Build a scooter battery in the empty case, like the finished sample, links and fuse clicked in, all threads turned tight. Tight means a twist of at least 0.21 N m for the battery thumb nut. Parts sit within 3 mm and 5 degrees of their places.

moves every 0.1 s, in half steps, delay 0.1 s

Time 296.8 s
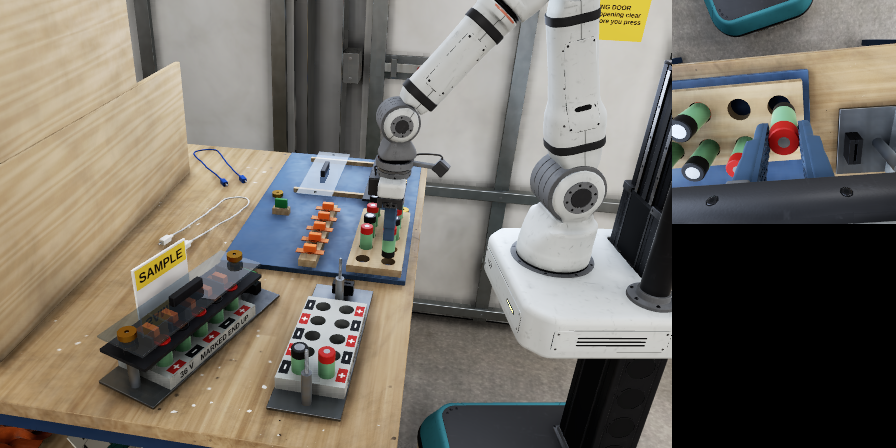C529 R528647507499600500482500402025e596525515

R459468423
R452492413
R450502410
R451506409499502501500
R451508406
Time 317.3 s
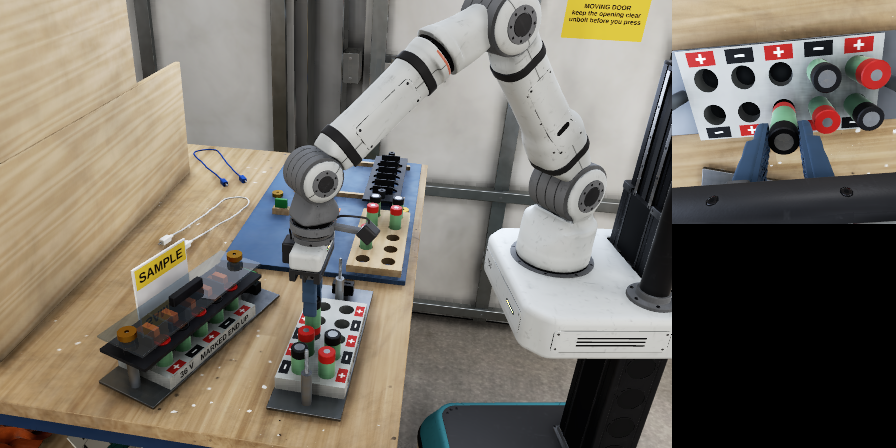C529 R494651448499600499481499402025e563543488

R500522500
R500524500
R500524500
R501524501
R501514501
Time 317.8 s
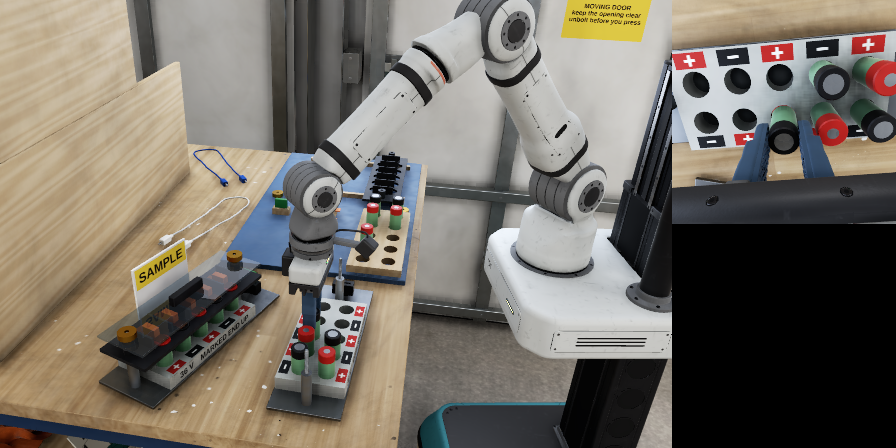C529 R493657448499600500481499402025e561545486

hold
R500500500
hold
R500500500500500500510
R500500500500500500506
hold
R500500500
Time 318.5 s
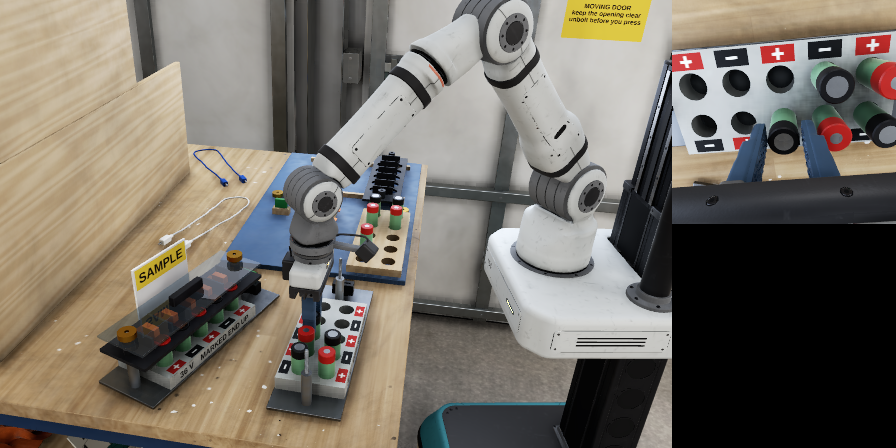C529 R493658448499600500480499402035e560545486

hold
hold
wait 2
R501478501
R501454504
R506432519
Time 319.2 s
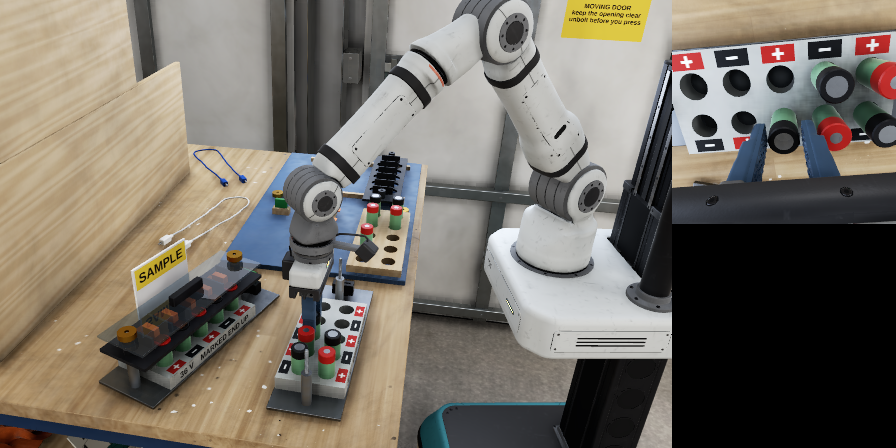C529 R493657448499600500481500402031e561545486

R513424537500500500511
R522438565
R528460583
R532480593
R533492598500498500500
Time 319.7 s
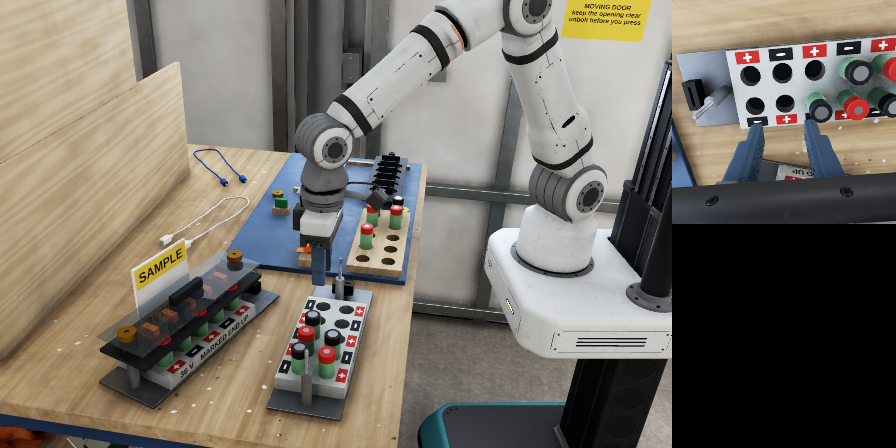C529 R498641461499600499481499402040e571536496

R533498598
R533498598
R533496598
R533496598
R533496598
